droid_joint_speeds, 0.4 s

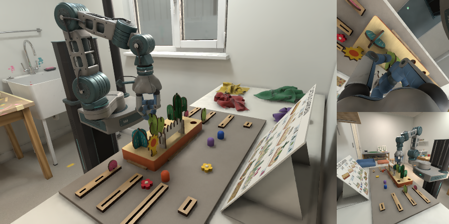R joints 56 -76 -12 130 1 62 -75, 390 -57 156, 0 -1 -100, -7 100 -1, 17, tips 0 -18 157, -23 0 96, 0 17 158, 16 0 125. Torso joints 545. Base. Camera 936 -580 477, -60 70 -39, 77 63 -6

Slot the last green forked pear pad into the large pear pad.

[-0.22, 0.08, 0.01, -0.38, 0.03, 0.38, 0.38, 0.90, 0.000, 0.000, 0.000, 0.000, 0.000, 0.000, 0.000, 0.000, 0.000, 0.000, 0.000, 0.000, 0.000, 0.000, 0.000, 0.000]
